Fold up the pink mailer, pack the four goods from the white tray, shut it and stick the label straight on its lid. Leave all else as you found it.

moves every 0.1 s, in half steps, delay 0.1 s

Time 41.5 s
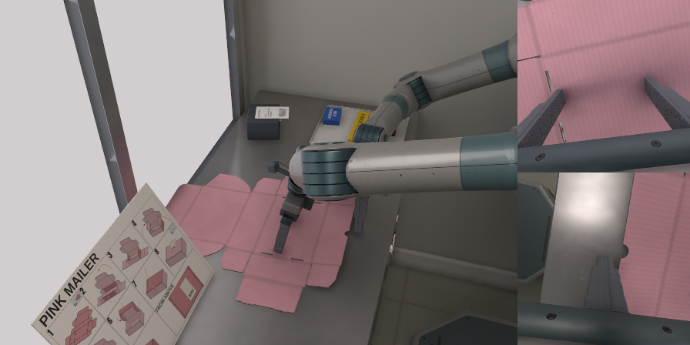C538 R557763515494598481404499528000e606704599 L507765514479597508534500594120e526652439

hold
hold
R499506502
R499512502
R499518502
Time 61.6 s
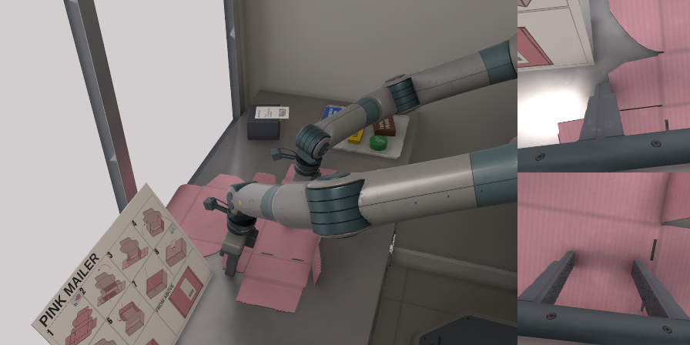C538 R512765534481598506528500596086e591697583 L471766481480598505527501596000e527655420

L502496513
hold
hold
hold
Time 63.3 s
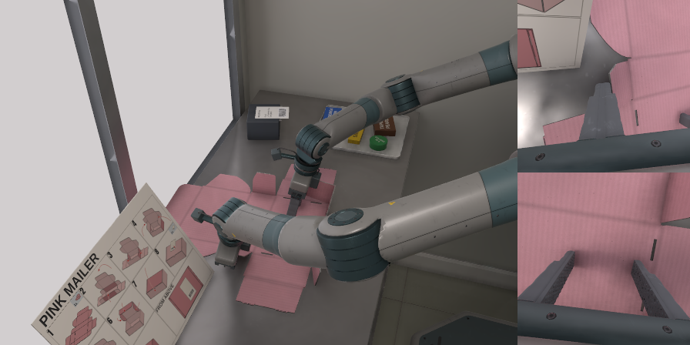C538 R512765534481598506528500596086e592698584 L472757487491590543526460588000e531661402

L523472580503500499500
L528474599498500499512e483476562
L531484610497500501500e481480577
L529494609497500501533e483488580
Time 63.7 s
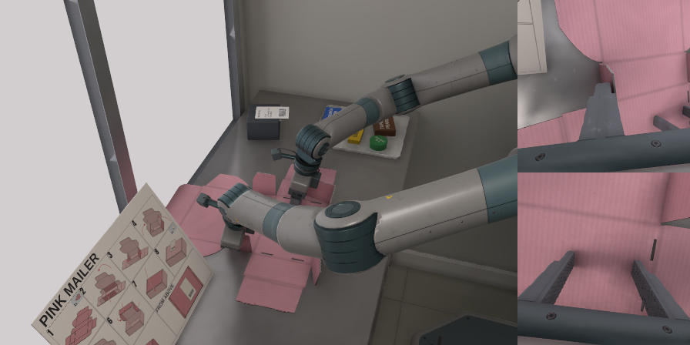C538 R512765534481598506528500596086e591698584 L476752499492588546525457587003e530659407

L526514598e490504577
L523532583500500500518e494518570
L517548563
L513556545500500500506
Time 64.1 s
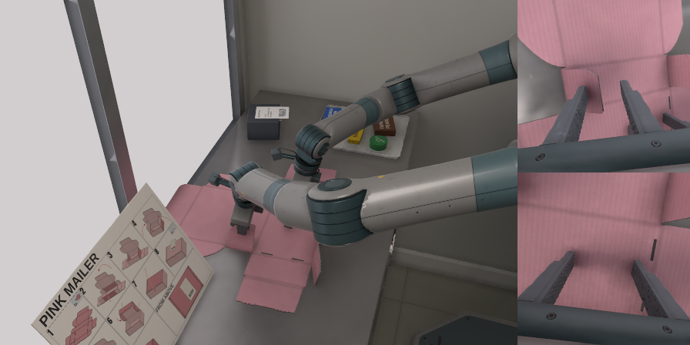C538 R512765534481598506528500596086e591697583 L480753515491589545525458587054e528658419

L506544526
L501522510
L489484487493500500500
L481460466483500502500
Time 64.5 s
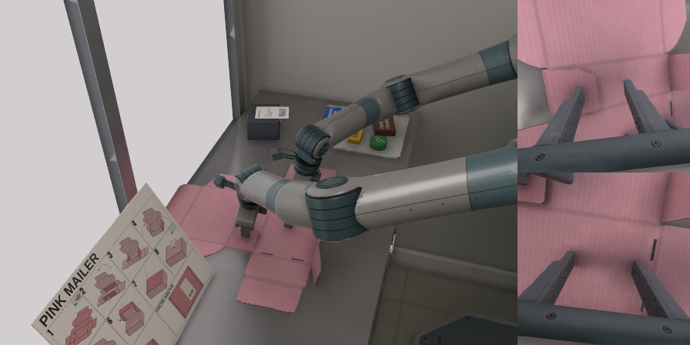C538 R512765534481598506528500596086e591698583 L482760521491589545525459587060e528663425

L468460444468502500500
L463480432453504498494e493450556
L458508425441504498500
L456526424436504500481
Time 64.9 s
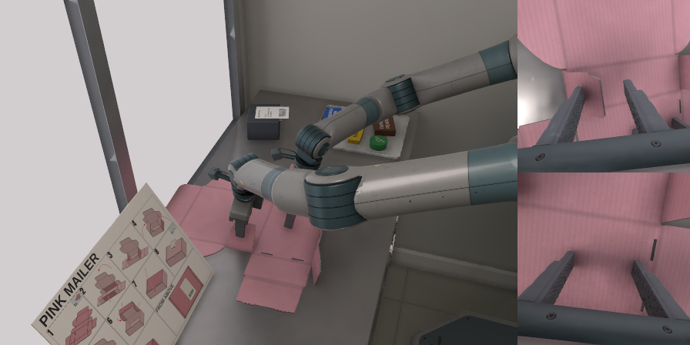C538 R512765534481598506528500596086e591698583 L478754513491594532526471592055e527656428

L467524441451502501500
L481516466471500502488
hold
L497502494496500500477
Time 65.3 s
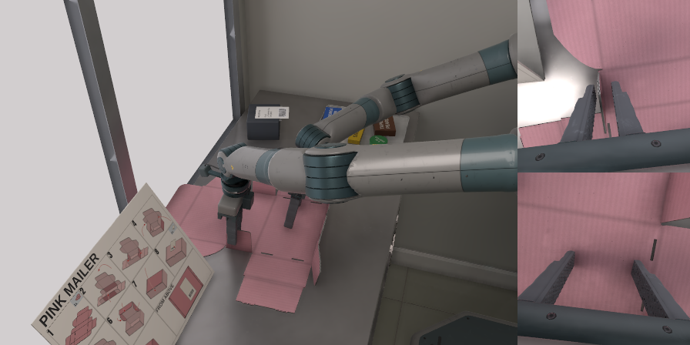C538 R512765534481598506528500596086e591697583 L473758503492600504528498596024e527655441

L498502499
hold
hold
L498502499500500500500
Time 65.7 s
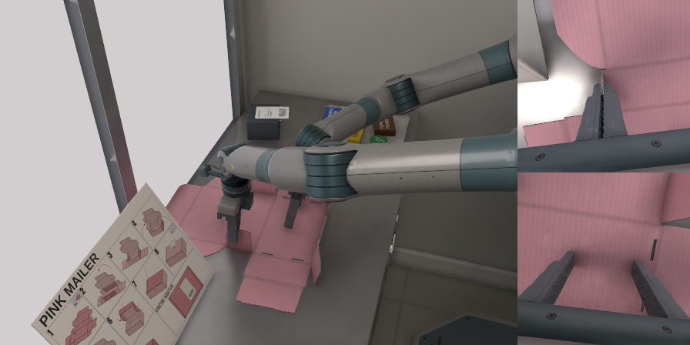C538 R512765534481598506528500596086e591697583 L472758503491600502528500596002e527655442

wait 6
L498504499
hold
hold
L501500498500500504500
L506494497501500510500
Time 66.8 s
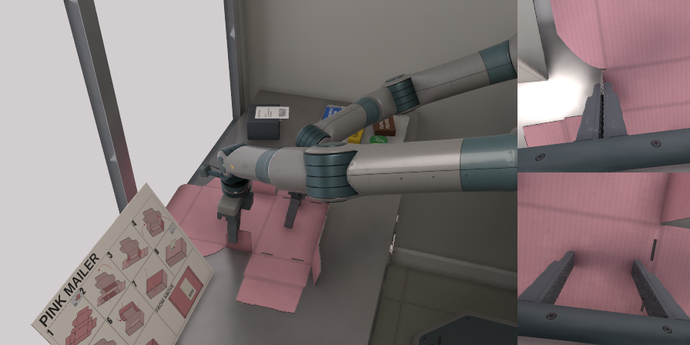C538 R512765534481598506528500596086e591697583 L472758503491600503528500596002e527655442

L513488494503500515500
L521482491505500519500
L530478488508500523500
L540476486508500526500
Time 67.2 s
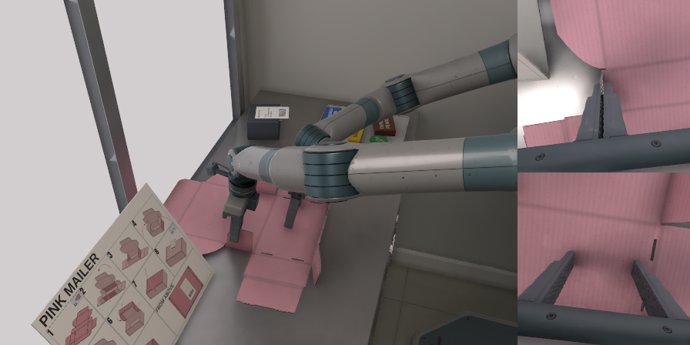C538 R512765534481598506528500596086e591697583 L473757502482598505528500596002e526650436

Re510518494 L549476487507502527500e500470440
R501540503501502503500 L554480487506502529500
L559488490507502527500
L562496490509504528500
